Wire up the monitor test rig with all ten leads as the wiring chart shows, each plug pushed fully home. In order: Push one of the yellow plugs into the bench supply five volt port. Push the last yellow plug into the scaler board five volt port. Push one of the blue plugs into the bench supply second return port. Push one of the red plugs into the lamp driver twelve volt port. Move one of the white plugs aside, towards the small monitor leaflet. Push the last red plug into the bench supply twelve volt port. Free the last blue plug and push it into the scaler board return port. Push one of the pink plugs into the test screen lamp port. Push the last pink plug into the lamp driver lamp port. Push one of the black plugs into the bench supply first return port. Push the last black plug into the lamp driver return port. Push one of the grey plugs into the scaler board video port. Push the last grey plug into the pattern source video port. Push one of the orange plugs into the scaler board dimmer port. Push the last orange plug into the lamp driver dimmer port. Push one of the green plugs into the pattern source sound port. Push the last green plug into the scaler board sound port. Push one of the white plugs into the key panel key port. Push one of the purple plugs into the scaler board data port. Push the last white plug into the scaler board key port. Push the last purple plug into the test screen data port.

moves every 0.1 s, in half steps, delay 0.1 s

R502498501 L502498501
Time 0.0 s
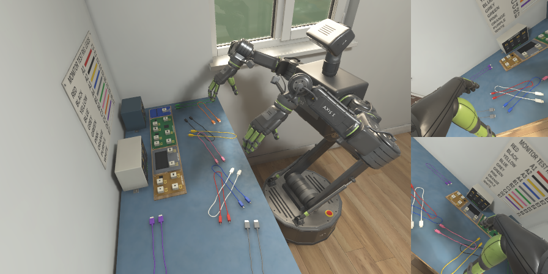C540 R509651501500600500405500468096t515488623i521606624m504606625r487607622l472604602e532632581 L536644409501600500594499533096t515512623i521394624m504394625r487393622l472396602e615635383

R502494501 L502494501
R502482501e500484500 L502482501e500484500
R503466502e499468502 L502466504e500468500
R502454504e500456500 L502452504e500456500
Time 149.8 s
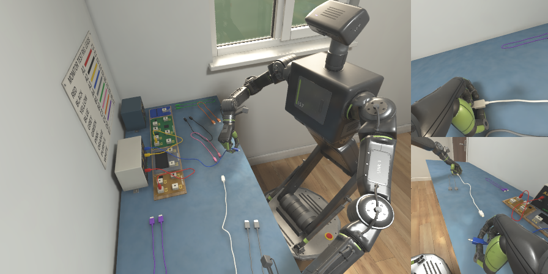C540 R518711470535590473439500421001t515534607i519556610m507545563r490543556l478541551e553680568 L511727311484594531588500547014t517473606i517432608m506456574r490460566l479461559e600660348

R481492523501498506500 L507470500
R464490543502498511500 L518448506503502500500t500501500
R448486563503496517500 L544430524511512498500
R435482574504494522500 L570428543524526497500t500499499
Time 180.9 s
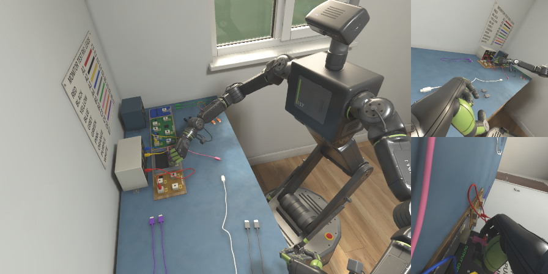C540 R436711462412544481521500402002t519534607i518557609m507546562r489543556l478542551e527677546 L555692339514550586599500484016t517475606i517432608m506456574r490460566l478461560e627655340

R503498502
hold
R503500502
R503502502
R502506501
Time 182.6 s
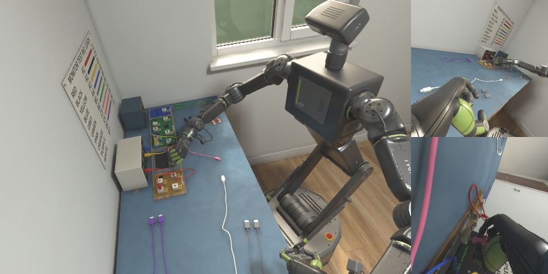C540 R436711462412544481521500402001t518535606i521557609m507546563r489543556l478542551e527677546 L555692339514550586599500484016t517475606i517432608m506456574r490460566l478461560e627655340

Rt501507497
hold
hold
R506498502
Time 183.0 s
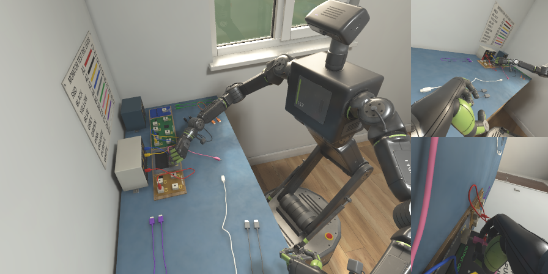C540 R437711462412544481521500402002t518534606i518557609m507546562r489543556l478542551e527677546 L555692339514550586599500484016t517475606i517432608m506456574r490460566l478461560e627655340

R508498503
R505500503
hold
R502504501
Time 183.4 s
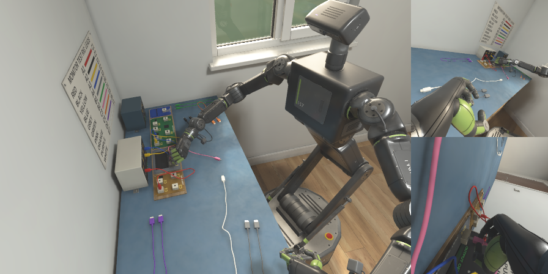C540 R437711463412544481521500402002t518534606i518557609m507546562r489543556l478542551e527677546 L555692339514550586599500484016t517475606i517432608m506456574r490460566l478461560e627655340

R502506501
R502504501
Rt501508496i502492496m500500501
Rt501510495i502490494
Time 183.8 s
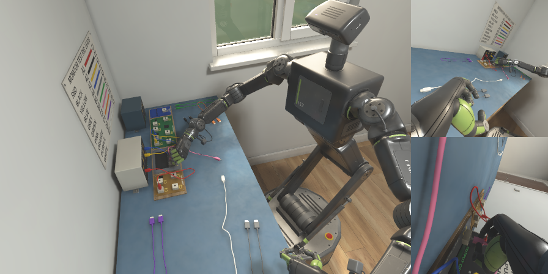C540 R437712462412543481521499402002t518534606i518557609m507546562r489543556l478542551e527677546 L555692339514550586599500484016t517475606i517432608m506456574r490460566l478461560e627655340

Rt501511494i502489493
Rt502512493i502488492
Rt502515492i503486491
R503504502i502485491
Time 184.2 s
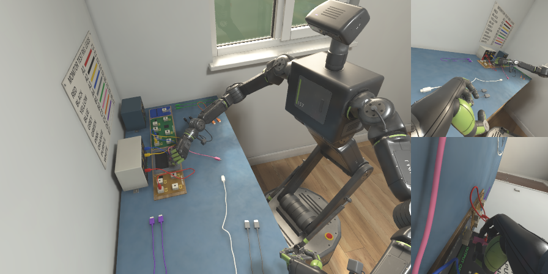C540 R437712462412544481521499402001t518535606i522557608m507546563r489543556l478542551e527677546 L555692339514550586599500484016t517475606i517432608m506456574r490460566l478461560e627655340

Ri500485491
hold
hold
hold
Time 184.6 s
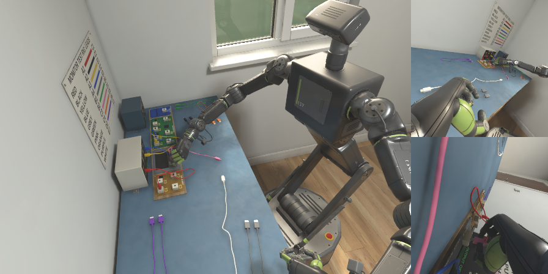C540 R438712462412544481521499402001t516535606i518557609m507546563r489543556l478542551e527677546 L555692339514550586599500484016t517475606i517432608m506456574r490460566l478461560e627655340

hold
hold
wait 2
R501506506497500498500
R500512510493500495500t505520487i505480485
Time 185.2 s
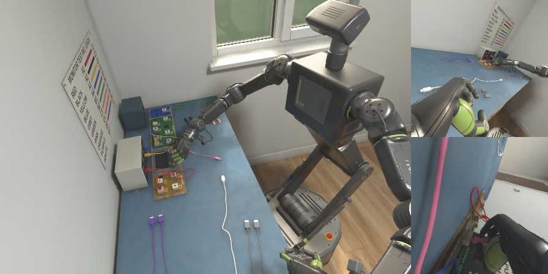C540 R438712462412544481521499402001t516535606i518557609m507546563r489543556l478542551e527677546 L555692339514550586599500484016t517475606i517432608m506456574r490460566l478461560e627655340

R500516510492500497500t505522485i505478483
R503520507494500498500t505523485i505477483
R504522505495500497500
R504524505495500497500
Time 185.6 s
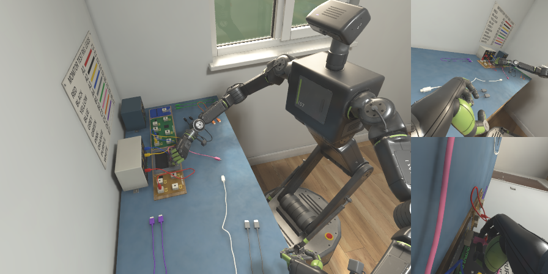C540 R437713463413543478521493402001t516535606i519557609m507546563r489543556l478542551e528678546 L555692339514550586599500484016t517475606i517432608m506456574r490460566l478461560e627655340

R504524505
R505522506498498499500
R504516505i506476481
hold
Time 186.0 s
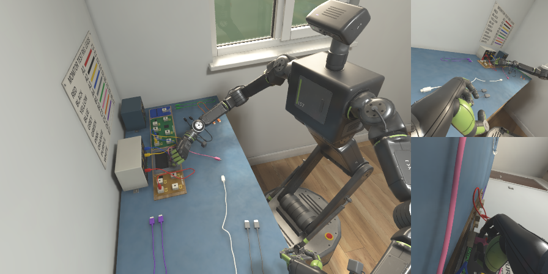C540 R437715463413543476521489403001t515536606i518558610m507546563r489543556l478542551e530682544 L555692339514550586599500484016t517475606i517432608m506456574r490460566l478461560e626655340

R505514506501500498500
hold
R504514505
hold
R504516505503500495500
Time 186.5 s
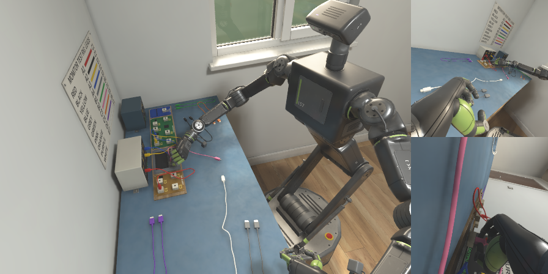C540 R437715463413543476521489403001t515536606i518558610m507546563r489543556l478542551e530682544 L555692339514550586599500484016t517475606i517432608m506456574r490460566l478461560e627655340

R504516508503500492500
hold
R505516506503500495500
R504510505508498499500t508522486i506476481
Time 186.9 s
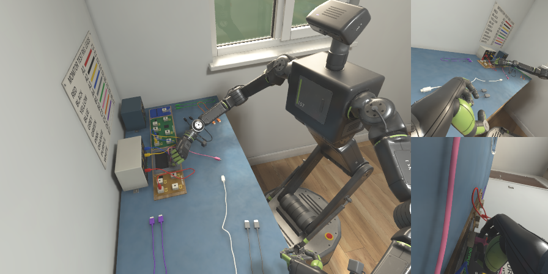C540 R437715463414546477520489403001t515536606i518558610m507546563r489543556l478542551e529680545 L555692339514550586599500484016t517475606i517432608m506456574r490460566l478461560e627655340

R502502504512498501500
R502496504513500502500e478466514
R501492506513500502500
R501492506
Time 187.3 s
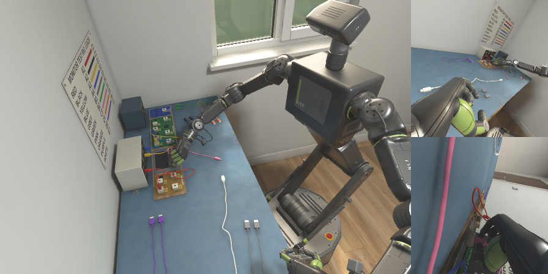C540 R437714463414547480521496402001t516535606i518558610m507546563r489543556l478542551e526676546 L555692339514550586599500484016t517475606i517432608m506456574r490460566l478461560e627655340

hold
hold
Rt503518490i504481487e495494504
Rt501506497i501493496
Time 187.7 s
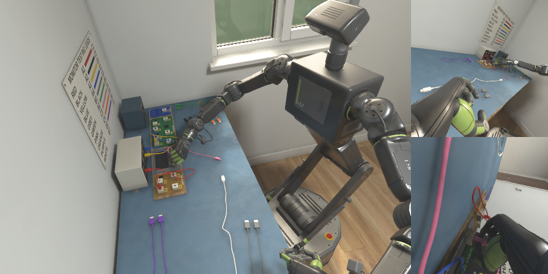C540 R437714463414548481521499402001t519535606i518557610m507546563r489543556l478542551e525674547 L555692339514550586599500484016t517475606i517432608m506456574r490460566l478461560e627655340

Rt500499500i500501500
Rt500496500i500503500
Rt500494500i500505500
Rt499493501i499507498m500499505r500498504l501498503
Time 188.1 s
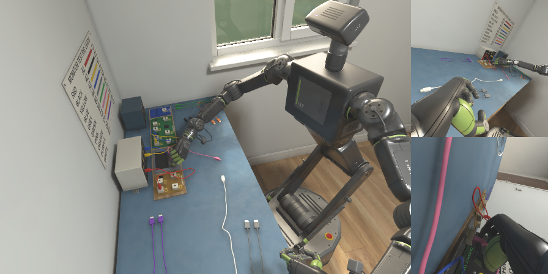C540 R437714464414548481521499402004t519534607i518559610m507546563r489543556l478542551e524673548 L555692339514550586599500484016t517475606i517432608m506456574r490460566l478461560e627655340

Rt499498500m500498507l500499503
Ri499502499m500498507r500498507l501498505
Rm500500506r500500504l500499503
Ri500498500r500500504
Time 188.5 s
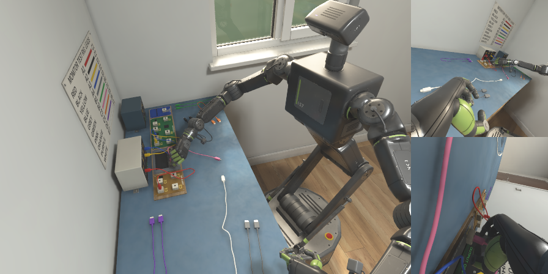C540 R437714464414547481521499402010t518530607i517566608m507543570r490541561l478540555e524673548 L555692339514550586599500484016t517475606i517432608m506456574r490460566l478461560e627655340

Rm499500503l500500502
R503498502r500500502
R506496502r500500502l501500502
R509492504
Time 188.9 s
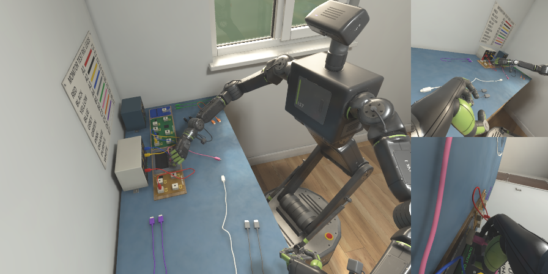C540 R437714464414547481521499402009t518530606i517564608m506543574r490541564l478539558e524673548 L555692339514550586599500484016t517475606i517432608m506456574r490460566l478461560e627655340

R514486505r500499501l501500501
R524482507
R529478508l500500501
R521484505
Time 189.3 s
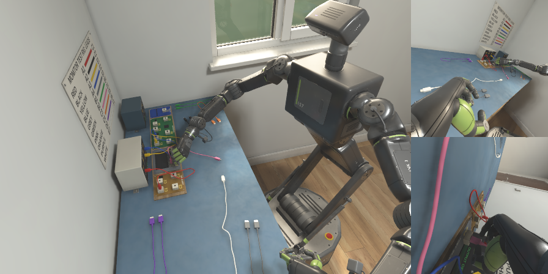C540 R440712464414547481521499402009t518530606i518564608m506543574r490540566l479539559e526673551 L555692339514550586599500484016t517475606i517432608m506456574r490460566l478461560e627655340

hold
hold
hold
R518480506
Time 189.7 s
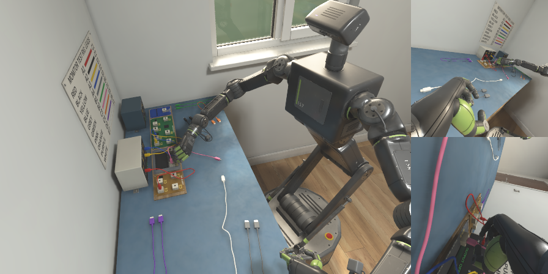C540 R443710465414548481521499402009t518530606i518564608m506543574r490540566l478539560e528674552 L555692339514550586599500484016t517475606i517432608m506456574r490460566l478461560e627655340

R538460512500502497500
R554446517494504484500
R562440517488504465500
R556452518484506450500
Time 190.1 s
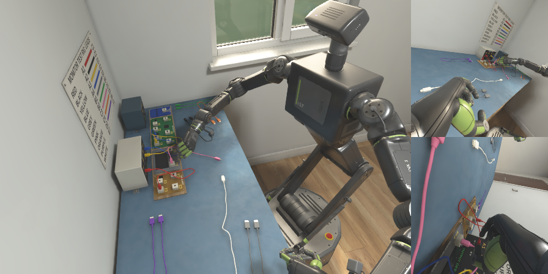C540 R450703466416551481520497402009t518530606i518564608m506543574r490540566l478539560e531674557 L555692339514550586599500484016t517475606i517432608m506456574r490460566l478461560e627655340

R548472515483510441500
R541492512484512437500
R537504514486514434500
R532514513487516435500
